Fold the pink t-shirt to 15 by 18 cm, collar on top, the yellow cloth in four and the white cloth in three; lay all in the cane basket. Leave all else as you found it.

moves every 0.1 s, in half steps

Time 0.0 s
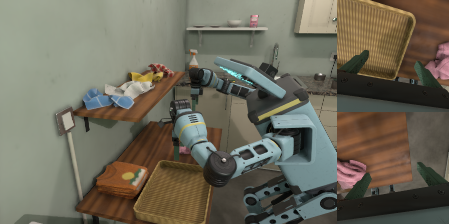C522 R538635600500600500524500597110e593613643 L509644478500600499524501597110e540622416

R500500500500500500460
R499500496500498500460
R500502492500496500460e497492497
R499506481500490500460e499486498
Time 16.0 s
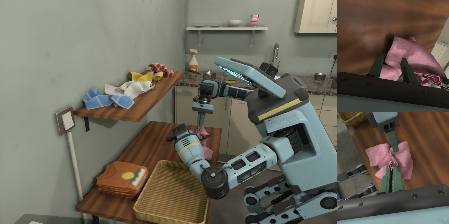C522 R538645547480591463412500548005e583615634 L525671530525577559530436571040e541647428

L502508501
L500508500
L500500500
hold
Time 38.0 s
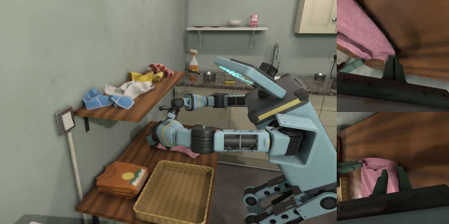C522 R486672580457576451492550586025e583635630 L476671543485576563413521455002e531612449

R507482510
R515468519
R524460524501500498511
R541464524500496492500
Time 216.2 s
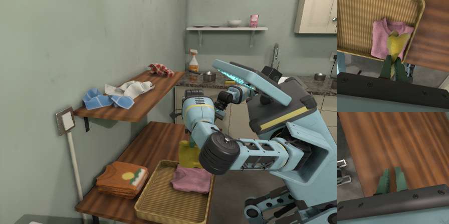C522 R555659577447577464416461538014e650617636 L522631468500600497525503597009e535595397

L490504435494500500500e528490454
L489506436494500500500
L489508438493500502500
L492510441493500502500
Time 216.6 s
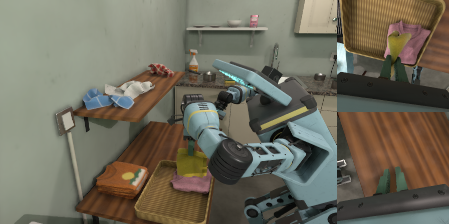C522 R555659577447577464416461538014e650617636 L520632454499600493525507597009e540595387

L494518450494500500500
L495526459496500501500
L498524472
L498516485
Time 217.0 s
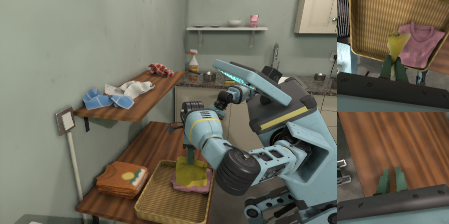C522 R555659577447577464416461538014e650617636 L519637446498600490525510596009e544599381

L498506493498500499500
hold
hold
hold
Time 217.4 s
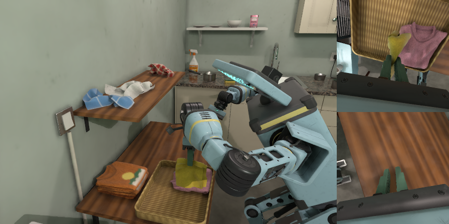C522 R555659577447577464416461538014e650617636 L519638446498599490525510596009e544599380

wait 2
L500504500
L501510498
L499520496
L500528494501500502500
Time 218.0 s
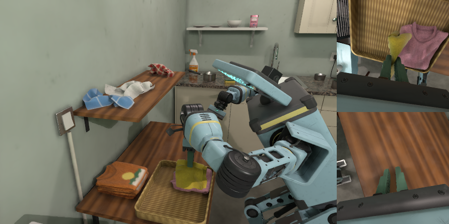C522 R555659577447577464416461538014e650617636 L519640445498599490525510596009e544600380

L499532489
L496530484
L495528480
L494524477
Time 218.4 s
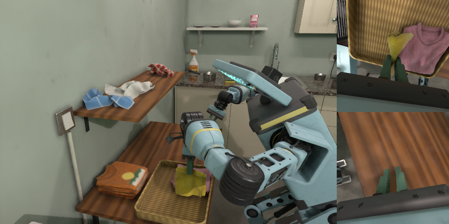C522 R555659577447577464416461538014e650617636 L518647442497599490524510596009e546604376

L493518473
L492516469502500501500
L491516466
L491518466502500501500e523506480
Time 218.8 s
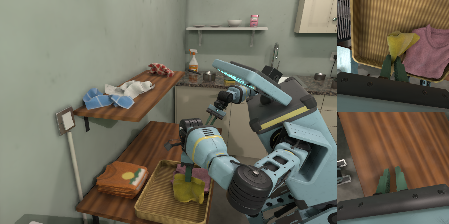C522 R555659577447577464416461538014e650617636 L516650435497600491525509596009e550607371

L492520469e523506478
L492520469502500499500e523508480
L492522471502500499500
L493524473502500499500
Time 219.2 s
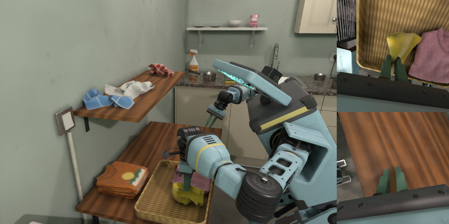C522 R555659577447577464416461538014e650617636 L514655429498600493525507597009e555608367

L495526474502500501500
L495526476504500501500
L494526477504500499500
L494528479504500499500
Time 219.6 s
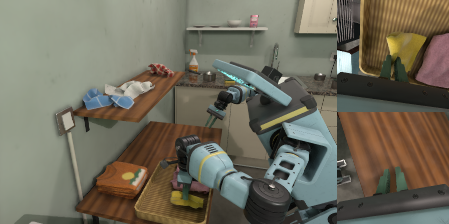C522 R555659577447577464416461538014e650617636 L513661423498600496525505597009e559611364

L495532482504500499500
L496532484504500499500
L498530485504500499500
L497526489
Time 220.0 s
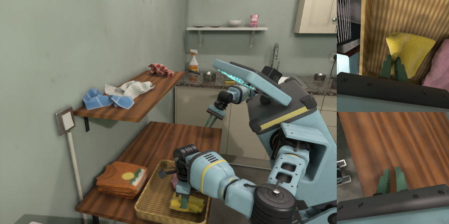C522 R555659577447577464416461538014e650617636 L512668419499600499525501597009e562613361

L498518493502500499500
L499510496
L501506498
hold
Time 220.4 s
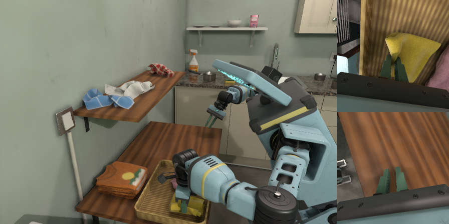C522 R555659577447577464416461538014e650617636 L512670418500600500525500597009e563614361

hold
hold
L501496504
L502490509
L502480515
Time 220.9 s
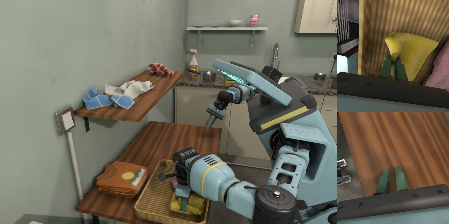C522 R555659577447577464416461538014e650617636 L512669420500600500525500597009e563614361

L504470522
L505462526
L504456528
L501454525
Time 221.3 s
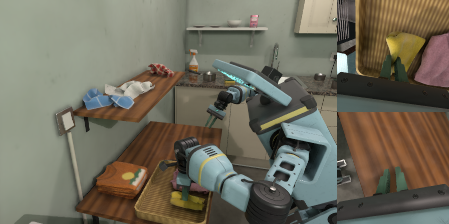C522 R555659577447577464416461538014e650617636 L513660425500600500525500597009e560612363

Re501500498 L498456522501498498500e483480514
L492454519502490499500
L489450518502484499500
L481450515504478499500
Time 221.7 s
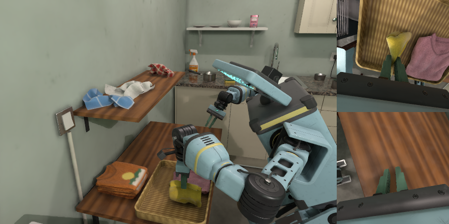C522 R555659577447577464416461538014e650617636 L511650429500600502516498599009e556608367

L475450516504474499500
L473460513504472499500
L474474511506474502500
L477486508506474502506
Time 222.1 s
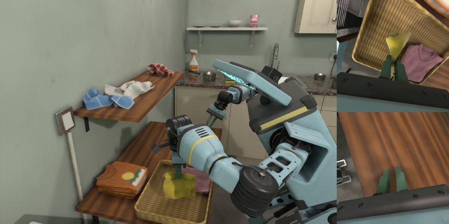C522 R555659577447577464416461538014e650617636 L506642432500600506496494600009e552605370

L478490504506472502500
L479494502507472504500
L481496501507472504500
L481496501506472502506e502494499
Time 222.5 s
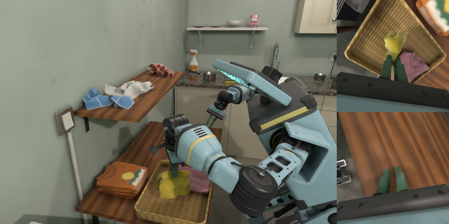C522 R555659577447577464416461538014e650617636 L501641433496599510475489596008e552605370

L481496501506472502500
L482496499505472504500
L482498497505472504500
L484496499506472502500
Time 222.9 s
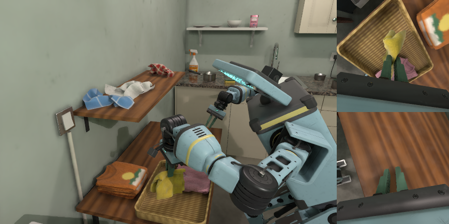C522 R555659577447577464416461538014e650617636 L497640433492599513455485588008e552605370

L484498499506472502500
L484498499508472502500
L485498500507472504500
L487500500505472504506
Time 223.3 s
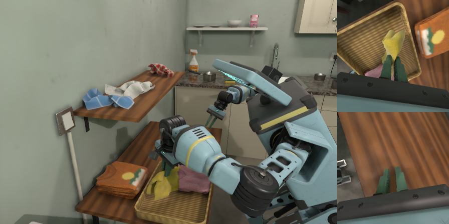C522 R555659577447577464416461538014e650617636 L494640433487598516438479576008e552605370

L487500502503472503500
L487500502503472503500
L487502502503472505500
L487502500503472505500e502496499
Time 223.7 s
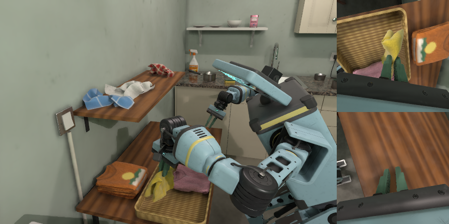C522 R555659577447577464416461538014e650617636 L491640433481597514424476560008e552605370

L487502500503472505500e502494499
L489502501503472505500e499494502
L489504501503472503500
L490504499503472503500
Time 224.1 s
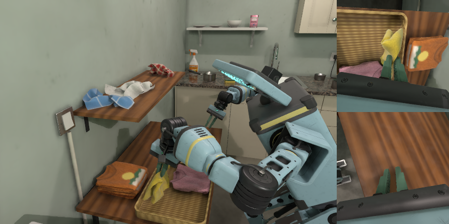C522 R555659577447577464416461538014e650617636 L488641433475596512413472542008e552604370

L490504499501474504500
L494504500501476504500
L494504500501478502500
L496504501501484502500
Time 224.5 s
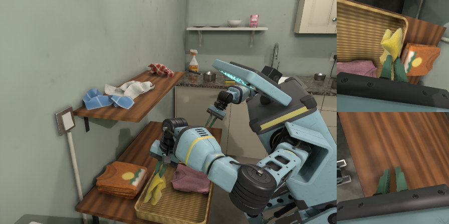C522 R555659577447577464416461538014e650617636 L487642433471595508408470526008e551605371

L498502499501490502500
hold
L500500500
hold
